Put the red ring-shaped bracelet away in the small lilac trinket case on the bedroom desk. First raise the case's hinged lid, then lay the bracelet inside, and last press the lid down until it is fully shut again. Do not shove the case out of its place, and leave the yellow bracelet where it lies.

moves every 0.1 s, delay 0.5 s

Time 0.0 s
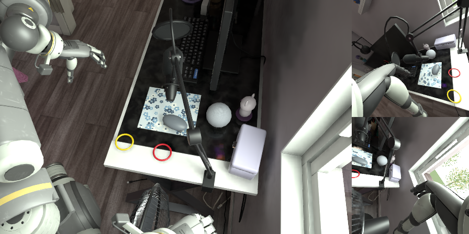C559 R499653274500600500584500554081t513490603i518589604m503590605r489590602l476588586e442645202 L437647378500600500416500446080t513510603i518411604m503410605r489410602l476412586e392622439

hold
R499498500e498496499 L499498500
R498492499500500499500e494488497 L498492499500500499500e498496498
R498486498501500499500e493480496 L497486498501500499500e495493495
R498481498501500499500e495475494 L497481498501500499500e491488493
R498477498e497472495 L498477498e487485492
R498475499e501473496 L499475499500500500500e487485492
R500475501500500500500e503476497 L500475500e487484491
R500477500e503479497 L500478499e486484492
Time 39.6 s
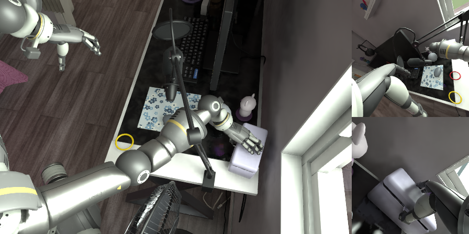C559 R553722357516597479590477463081t515516606i514611591m502612591r487607593l477589585e468677320 L436634377501600500416501446080t513510603i518411604m503410605r489410602l476412586e389620434

hold
hold
hold
hold
hold
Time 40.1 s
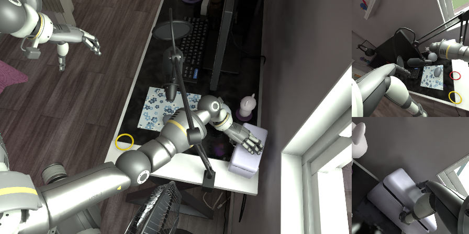C559 R553722357516596479590477463081t515516605i515610591m502611591r487607594l477589585e468677320 L436634377501600500416501446080t513510603i518411604m503410605r489410602l476412586e389620434

Ri502459517
hold
hold
R491532496504501514500
R490531497504501515500
R490532497504501515500
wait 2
R490532497504501515500
R490531497504501516500
hold
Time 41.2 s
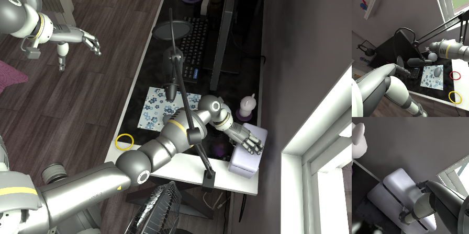C559 R553722357515597479590478463081t515516605i515610591m502611591r487607594l477588585e468677320 L436634377501600500416501446080t513510603i518411604m503410605r489410602l476412586e389620434

Rm501481509
hold
hold
R491530497504501515500
R491529496
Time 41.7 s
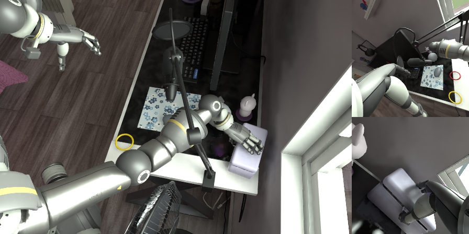C559 R553721357513597480590480462081t515515605i515610591m502611591r487607594l477588585e468676320 L436634377501600500416501446080t513510603i518411604m503410605r489410602l476412586e389620434

R491529496
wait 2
R492531496503501511500
R492532496502501509500r502484508
R493531495501500508500
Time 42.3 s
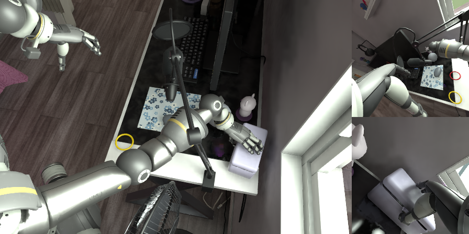C559 R553721357512597480591481462081t515515605i515610591m502612591r487607594l477588585e468676320 L436634377501600500416500446080t513510603i518411604m503410605r489410602l476412586e389620434

R494530495501500508500m501481508
R494529495502500508500i502460516
Ri502460515r502485507
R493528496502501511500t500510500m501482507l500499500
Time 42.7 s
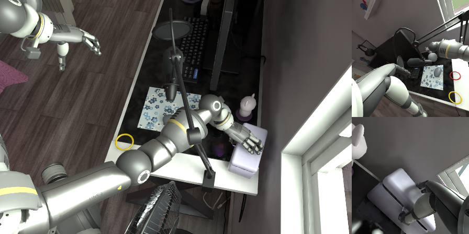C559 R553721357514597480590479463081t515515605i515610592m502611592r487606594l477588585e468676320 L436634377501600500416501446080t513510603i518411604m503410605r489410602l476412586e389620434

Rt500510499i502460514r502485506
hold
Rt500512499i502460514
Rl499502499
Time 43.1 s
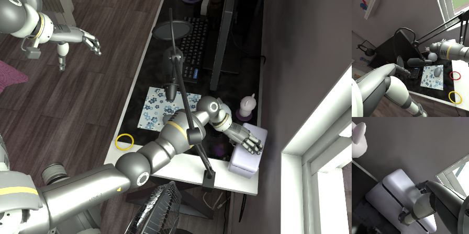C559 R553722357519596478590474464081t515514605i515607594m502609594r488604596l477588585e467678319 L436634378501600500416500446080t513510603i518411604m503410605r489410602l476412586e389620434

Rm501482506
hold
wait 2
R492529497503501512500
R492529497504501513500
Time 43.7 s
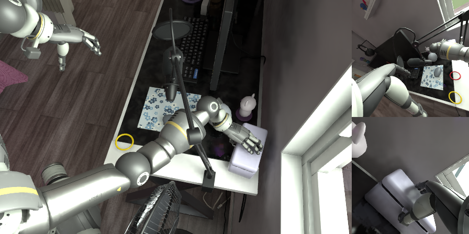C559 R553721357519595477590473464081t515513605i515607595m502608594r488603597l477586587e467678319 L436634377501600500416501446080t513510603i518411604m503410605r489410602l476412586e389620434

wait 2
R492529497503502513500t500513499i502459514
R491529497504502514500t500513498m501482507
R491529497504501514500r501485506
Rm501481507
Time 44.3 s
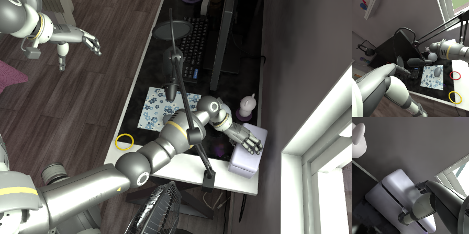C559 R553721357518596478590475464081t515513606i515607594m502608594r488603596l477587586e468678319 L436634377501600500416501446080t513510603i518411604m503410605r489410602l476412586e389620434

Rt499513498
Rt499519498i502453512m501472511r502483506l500499501
Rt499522498i502451511r502480506l500496502
R492529497504501514500r502477506l500494503
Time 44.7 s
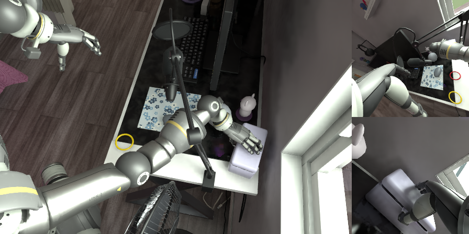C559 R553721357517596479590476463081t515514606i515607594m502609594r488603596l477587586e468678319 L436634377501600500416500446080t513510603i518411604m503410605r489410602l476412586e389620434

R492530497504502515500t500523496i502452509m501472509
Rt500524496
R492532496504501515500
R492532496
hold
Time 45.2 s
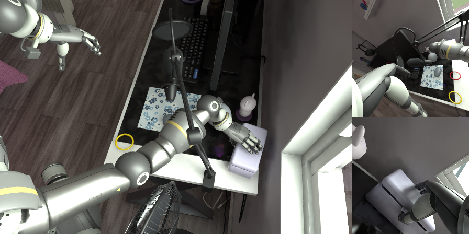C559 R553721357518596479590476464081t515513607i515605596m502608597r488600597l477584588e468678319 L435634377501600500416501446080t513510603i518411604m503410605r489410602l476412586e389620434

Rt500523496i502461509m502476507r501486504
R493532496504501514500t499506500i502471509m502483505r501492503l499507497
R493532495503501513500t498479497i502492503m502494500r501503497l499515491
R494530495t500458485i503505495m502502495r502510492l498521484
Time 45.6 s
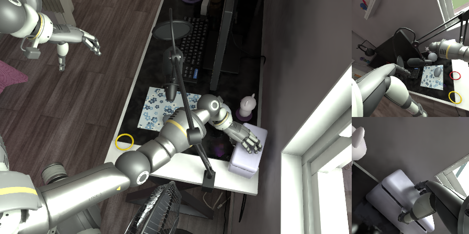C559 R553720357517596479590476463080t515513607i515603596m502608597r488598597l477581589e468677320 L435634377501600500416501446080t513510603i518411604m503410605r489410602l476412586e389620434

R496527495503501512500t498456482i503505495m502502495r502509493l498518483
R500519494502500509500t498472484i504500498m502498498r502507494
R502509493502500507500t499489492i504495503m502493503r502503497
R503502494502500505500i504493505m502491504
R503497496501500504500t501498497i503493506m501491505r501500500
R503494497500500503500i502494505m500492504r500499502
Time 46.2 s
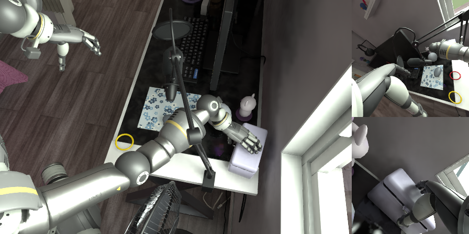C559 R552722357515596479590477463081t514497605i514610590m502613591r488605592l476594581e467678320 L436634378501600500416500446080t513510603i518411604m503410605r489410602l476412586e389620434

R502493498t500500499i501496504m499496503r499498502
R500495499500500501500i500500501m499501501
R500498499i499502499m499504499
R500502499i498502498
